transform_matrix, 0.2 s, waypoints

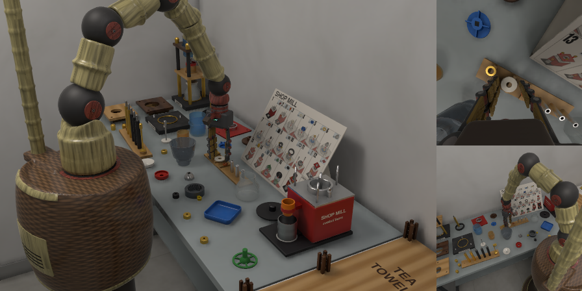R 581 -18 38, 0 0 -100, 20 -98 0, 49. Camera -686 -1222 907, 65 62 -43, 69 -73 -2
matrix: 0.980 0.198 -0.003 0.581 0.198 -0.980 0.004 -0.018 -0.002 -0.005 -1.000 0.038; gripper: 0.049

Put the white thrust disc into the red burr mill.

matrix: 0.980 0.198 -0.003 0.581 0.198 -0.980 0.004 -0.018 -0.002 -0.004 -1.000 0.036; gripper: 0.034
